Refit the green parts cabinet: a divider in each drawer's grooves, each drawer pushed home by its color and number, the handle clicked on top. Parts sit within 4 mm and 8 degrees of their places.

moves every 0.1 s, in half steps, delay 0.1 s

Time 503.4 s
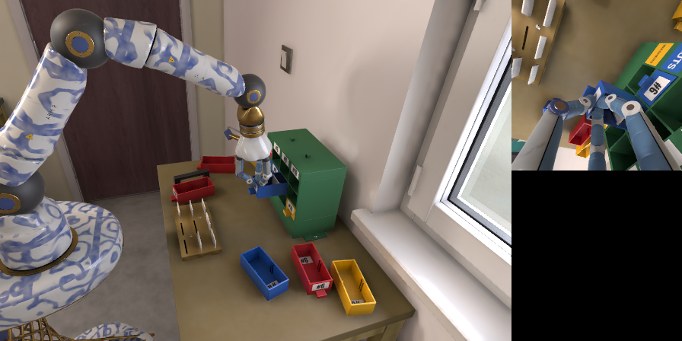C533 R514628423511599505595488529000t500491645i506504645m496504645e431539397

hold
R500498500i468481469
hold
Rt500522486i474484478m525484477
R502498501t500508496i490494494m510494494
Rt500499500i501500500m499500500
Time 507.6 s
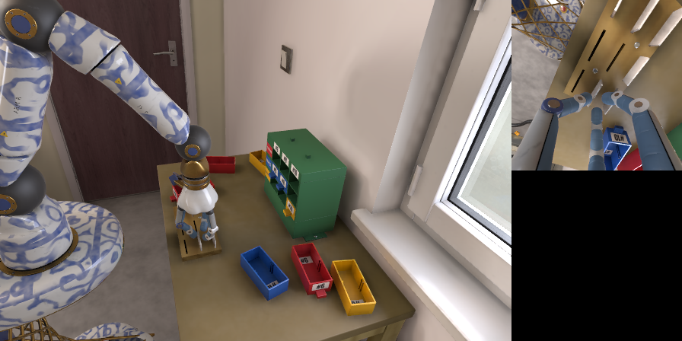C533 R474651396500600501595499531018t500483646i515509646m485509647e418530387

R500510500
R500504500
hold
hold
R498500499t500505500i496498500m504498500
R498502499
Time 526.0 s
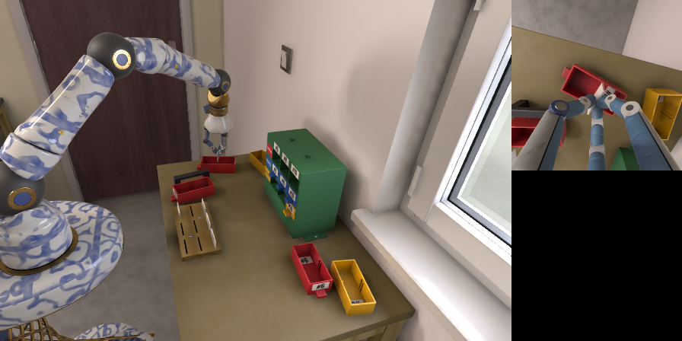C533 R478643492498599513600502503000t500491647i506504646m495504646e426551429

hold
hold
R498500499499502497500
R498500499498502495500
R498504499
R500508500498500499500
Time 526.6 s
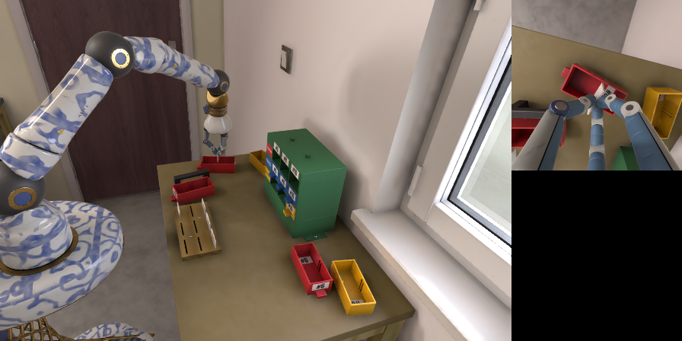C533 R477644492500599512600500502000t500491647i506504646m495504646e425551429

R500510496498500499500
R500508496498500499500
R500510500489500500500
R501520507481500498500
R500532509484500493500
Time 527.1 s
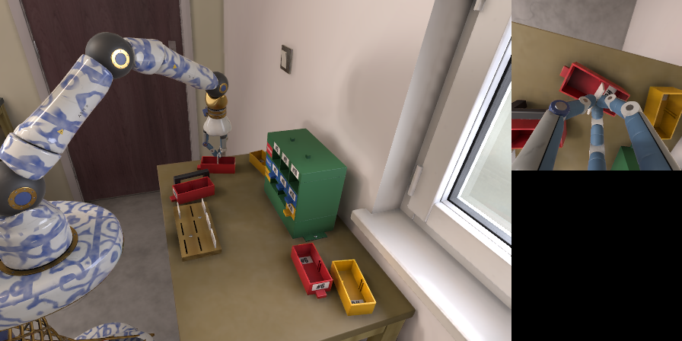C533 R478646491500600507600500502000t500491647i506504646m495504646e425555433

R498538505489502486500
R495534502494502478500
R496528500497500472500
R496514498500500480500
R498506499
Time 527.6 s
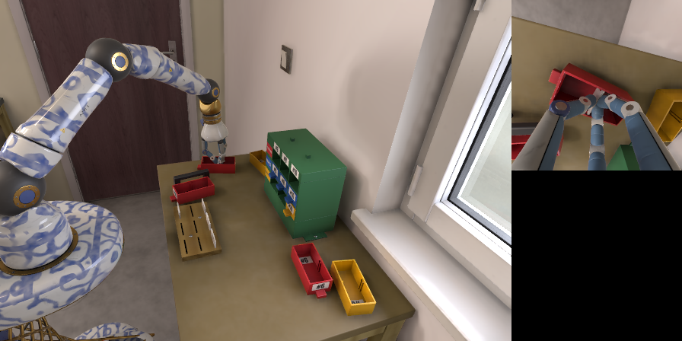C533 R477654492517598500598483501000t500491646i506505646m495505646e418555438

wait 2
R500504500t500508496i491494494m510493494
R500502500t500499500i499500500m501500500
R500500500i501500500m499500500
R500498500t500498500i501500500m499500500
R500490500t500498500i501500499m498500499
R500480500t500498499i502501499m498501499
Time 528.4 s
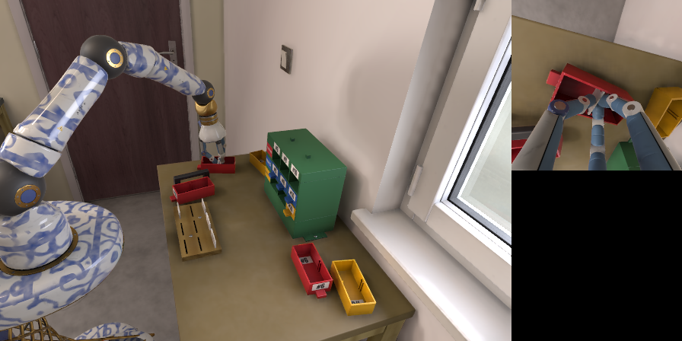C533 R477654492518598500598482501004t500489647i508506647m493506647e418554438

R500472500t500493499i506503499m493503499
R494470499t500494500i506502500m493503500
R469478497501500503500t500496501
R445490496502498505500
R439502495502498505500m498500500
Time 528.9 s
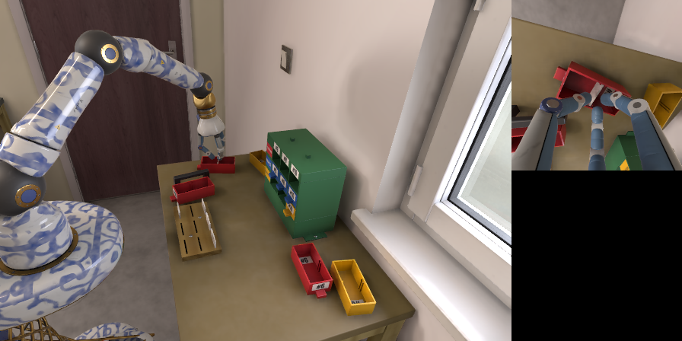C533 R471647492516599501599484502017t500482647i514508646m486509647e414549435

R443512495502498505500
R464514497
R487512501
hold
hold
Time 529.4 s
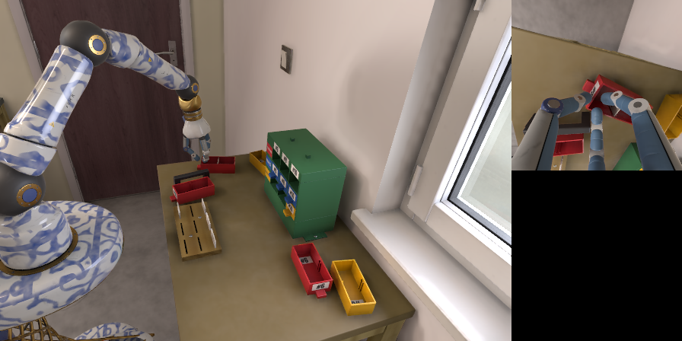C533 R463650492514599502599486502018t500483647i514508646m485509646e411547434

hold
R501500498
R500502500t500504499i499499500m502499500
R499510502t500506499i497498500m504498500
R497516503
R497516501t500504500i496498500m504497500
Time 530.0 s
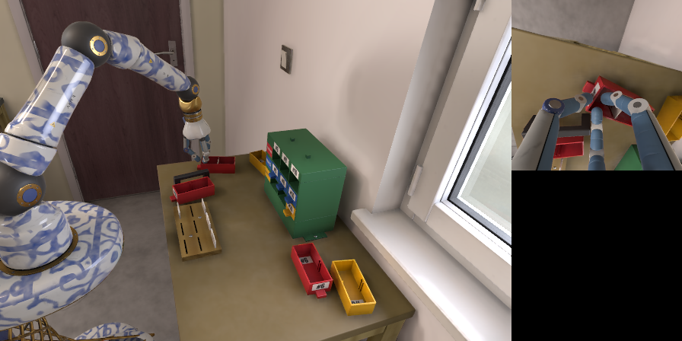C533 R463652492514599502599486502013t500487646i513507646m487508647e411548435

R500512500t500504500i496498500m504497500
Rm504497500
R500504500t500499500i497497500m504497500
Ri501500500m504497500
R500496500m505496500
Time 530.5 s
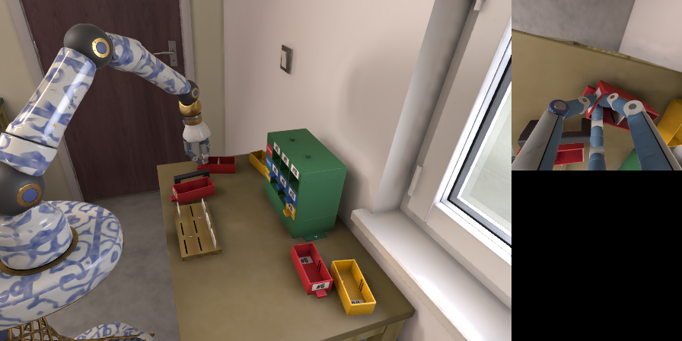C533 R463654492514599502599486502005t500489647i508506647m492505647e412549435

R500474500t500508497i493495496m507495495
R501448498t500520490i478487485m521487483
R503426488499498502500t500529481i467481471m530481469
R509416474t500530478i467480467m532480465
R521428446500496504500t500529479m532480466
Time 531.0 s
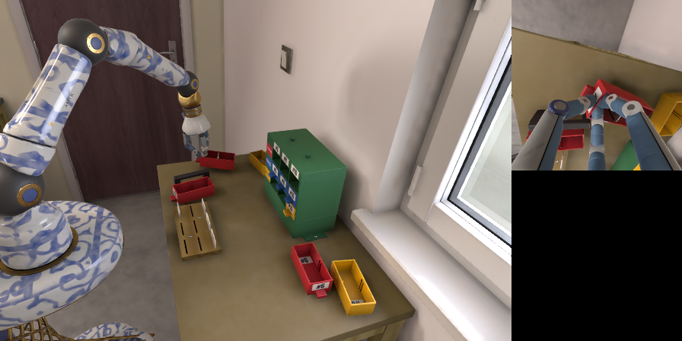C533 R463642491513599502599487503000t500491646i506504645m496504646e410543430

R533450420499496506500i468480468
R538464408499494508500
R539466406497494507500
R537466405497494507500
R536468407499494508500
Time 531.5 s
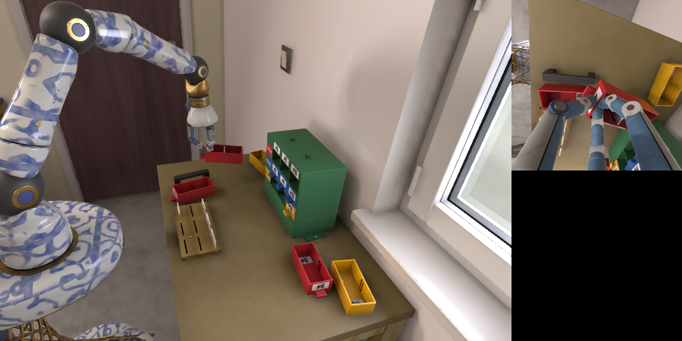C533 R473629466507600502599493508000t500492645i505504645m496504646e412535415

R538468408499494508500
R539466406499494508500
R538468408497494507500
R539468406497494507500
R539468406499494506500
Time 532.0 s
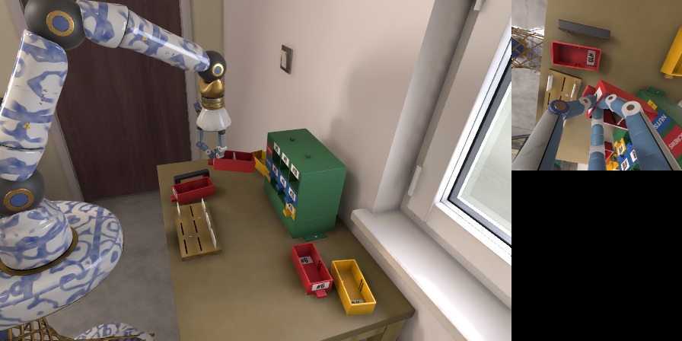C533 R483621441500600501599500514000t500492645i505504645m496504645e415531404

R538466408499494506500
R540468413499496508500
R544472425498496505500
R544482454498496504500
R540490485
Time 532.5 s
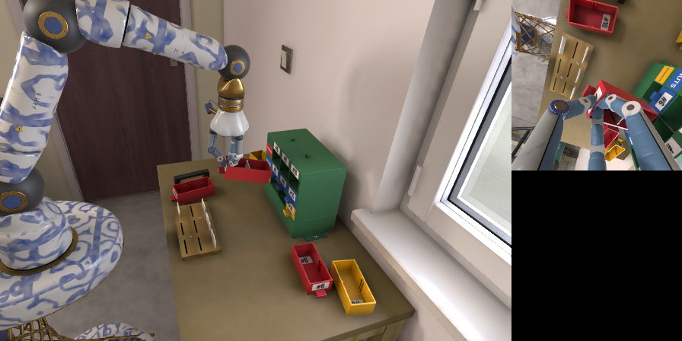C533 R492614421494600500598505518000t500492645i505504645m496504645e420532398

R526498500
R513500501
hold
hold
hold
